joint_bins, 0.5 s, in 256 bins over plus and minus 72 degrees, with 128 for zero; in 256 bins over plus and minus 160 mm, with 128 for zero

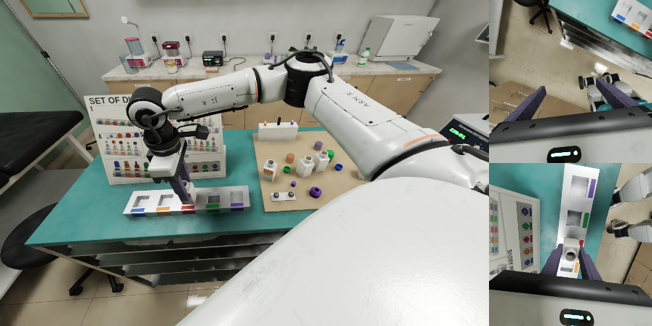R joints 96 23 -98 94 -85 85 12, 464 -70 81, 0 0 -100, -84 54 0, 39. L joints 121 71 -89 121 115 -109 55, 330 310 250, 0 0 -100, 0 -100 0, 128. Torso joints 375. Base. Head -36 46. Camera 135 -47 485, 56 -41 -72, -59 -81 0

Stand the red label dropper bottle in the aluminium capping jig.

125 128 126 128 125 126 128 104 128 128 128 128 128 128 128 255 128 128 128 128 128 128
